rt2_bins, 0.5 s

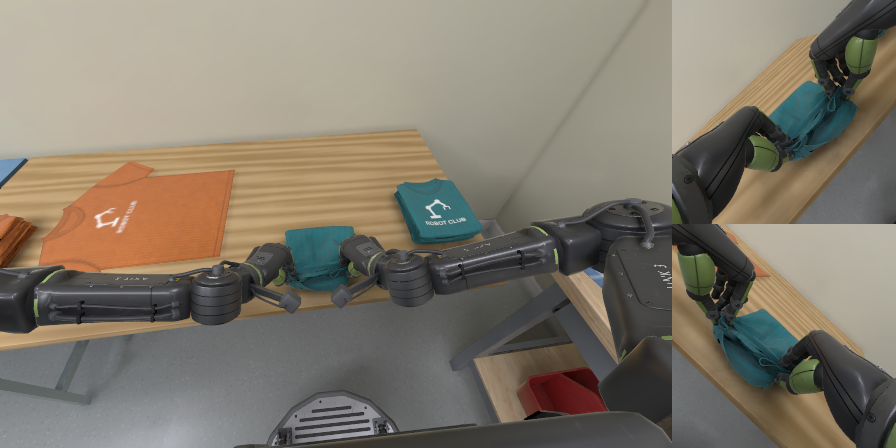R 406 -60 64, 16 13 -98, 93 31 20, 3, tips 15 38 126, 21 55 127, 4 56 126, -13 48 122, -27 49 109. L 400 74 65, 15 -15 -98, -93 31 -19, 0, tips 16 -38 125, 23 -51 126, 5 -50 125, -12 -47 122, -28 -49 109. Base. Head -5 50. Camera 99 -7 594, 64 -6 -77, -9 -100 0

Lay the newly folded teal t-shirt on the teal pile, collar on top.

0 129 128 129 128 128 128 255 128 128 128 128 128 128 128 128 128 128 128 128 128 128 128 129 129 129 128 128 128 255 128 128 128 128 128 128 128 128 128 128 128 128 128 128 128 128 128 128 128 128
